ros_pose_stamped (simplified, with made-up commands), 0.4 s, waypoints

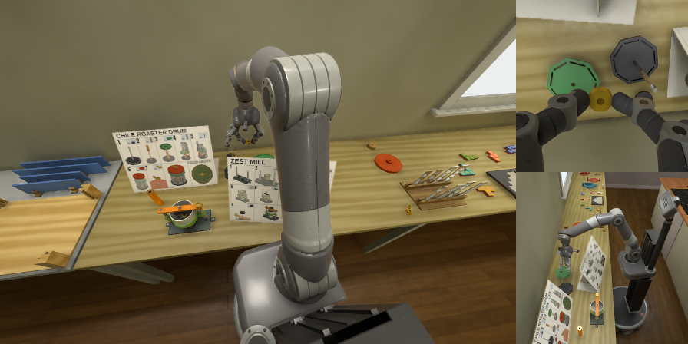R 622 8 286, 0 0 -100, 33 95 0, 22, tips 0 -25 175, 30 94 177, 0 20 178, -30 101 174. Base. Head -16 52. Camera 13 135 826, 60 -17 -78, -28 -96 0
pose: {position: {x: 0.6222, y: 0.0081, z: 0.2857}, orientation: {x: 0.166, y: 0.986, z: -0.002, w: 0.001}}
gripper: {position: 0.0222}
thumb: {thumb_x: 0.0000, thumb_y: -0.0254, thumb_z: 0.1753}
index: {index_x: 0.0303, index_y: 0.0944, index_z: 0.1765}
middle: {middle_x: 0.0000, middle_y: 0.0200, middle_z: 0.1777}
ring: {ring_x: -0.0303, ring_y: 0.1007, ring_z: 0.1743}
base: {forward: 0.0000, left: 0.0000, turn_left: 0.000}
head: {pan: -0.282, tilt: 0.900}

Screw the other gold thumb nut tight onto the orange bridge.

pose: {position: {x: 0.5986, y: 0.1265, z: 0.2890}, orientation: {x: -0.081, y: 0.997, z: 0.002, w: -0.001}}
gripper: {position: 0.0072}
thumb: {thumb_x: 0.0000, thumb_y: -0.0168, thumb_z: 0.1726}
index: {index_x: 0.0303, index_y: 0.0943, index_z: 0.1766}
middle: {middle_x: 0.0000, middle_y: 0.0060, middle_z: 0.1725}
ring: {ring_x: -0.0303, ring_y: 0.1003, ring_z: 0.1745}
base: {forward: 0.0002, left: 0.0000, turn_left: 0.000}
head: {pan: -0.280, tilt: 0.899}
